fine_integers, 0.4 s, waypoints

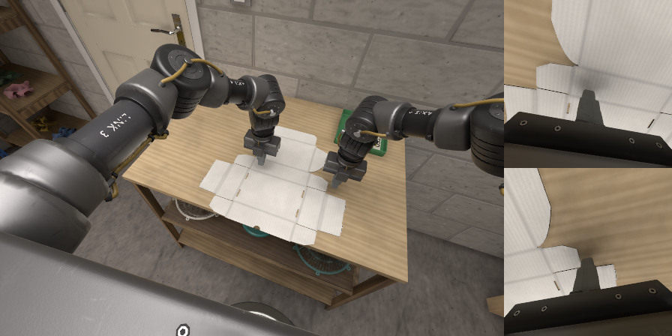R 596 -134 37, 0 0 -100, -11 -99 0, 0. L 624 124 37, 1 0 -100, -11 -99 0, 0. Base. Head 15 52. Camera 122 20 662, 59 16 -79, 27 -96 0
59604,-13412,3681,-31340,1693,-76,0,62425,12385,3718,31364,-1748,116,0,0,0,0,2688,9139

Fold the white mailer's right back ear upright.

59738,-13059,1000,-31342,1679,-68,0,62598,12444,1099,31367,-1735,106,0,1,0,0,2689,9139
